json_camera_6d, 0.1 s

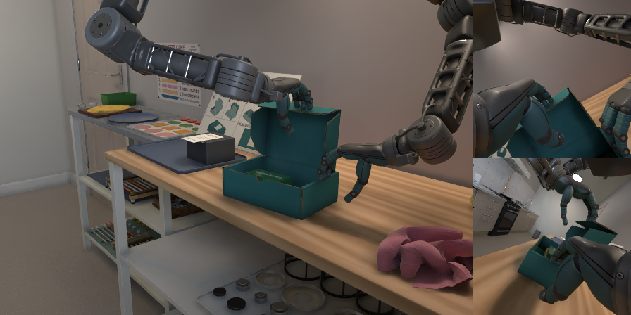R 218 63 969, -39 80 45, -66 -59 46, 60, tips 15 9 125, 21 84 125, 4 85 125, -12 84 122. L 141 -92 1012, 39 67 63, -54 72 -44, 69, tips 15 -6 124, 21 -91 125, 4 -89 125, -12 -89 122. Base. Camera 1250, 0 -96 -27
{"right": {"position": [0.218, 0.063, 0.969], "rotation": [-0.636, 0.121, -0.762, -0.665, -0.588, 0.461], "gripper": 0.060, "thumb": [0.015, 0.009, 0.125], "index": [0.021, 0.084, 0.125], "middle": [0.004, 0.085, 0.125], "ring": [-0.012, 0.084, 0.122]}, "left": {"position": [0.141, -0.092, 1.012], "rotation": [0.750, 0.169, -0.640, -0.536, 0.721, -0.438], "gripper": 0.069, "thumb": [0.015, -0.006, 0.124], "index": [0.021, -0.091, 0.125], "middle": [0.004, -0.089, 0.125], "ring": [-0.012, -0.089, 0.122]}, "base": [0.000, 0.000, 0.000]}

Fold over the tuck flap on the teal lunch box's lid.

{"right": {"position": [0.219, 0.074, 0.972], "rotation": [-0.633, 0.113, -0.766, -0.681, -0.550, 0.483], "gripper": 0.046, "thumb": [0.015, 0.009, 0.125], "index": [0.021, 0.084, 0.125], "middle": [0.005, 0.064, 0.124], "ring": [-0.012, 0.084, 0.122]}, "left": {"position": [0.142, -0.133, 1.004], "rotation": [0.748, 0.164, -0.643, -0.578, 0.637, -0.510], "gripper": 0.071, "thumb": [0.015, -0.005, 0.124], "index": [0.021, -0.090, 0.125], "middle": [0.004, -0.090, 0.125], "ring": [-0.012, -0.090, 0.122]}, "base": [0.000, 0.000, 0.000]}
